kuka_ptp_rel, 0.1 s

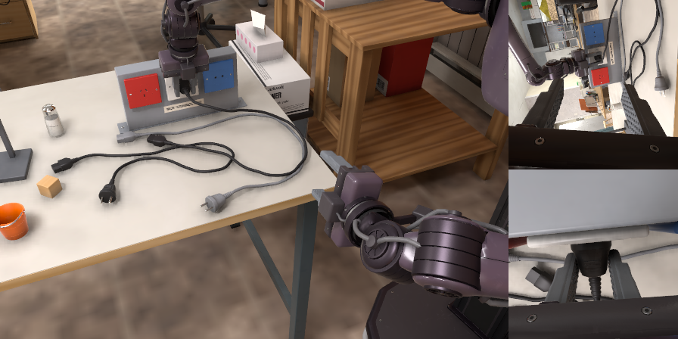R joints 92 60 -109 39 -76 -1 -7, 486 -672 114, -4 -27 -96, -98 20 -1, 30. L joints 58 25 -62 80 -53 35 116, 492 -114 235, -24 -95 -20, 27 13 -95, 60. Torso joints 737. Camera 892 321 744, -40 -65 -65, -85 53 -1

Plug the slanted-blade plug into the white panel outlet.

R: PTP_REL {A1 0.12, A2 0.40, A3 0.32, A4 0.96, A5 -0.01, A6 -0.19, A7 0.46}
R: GRIP(0.0)
L: PTP_REL {A1 -0.08, A2 0.20, A3 0.09, A4 0.16, A5 -0.02, A6 0.02, A7 0.03}
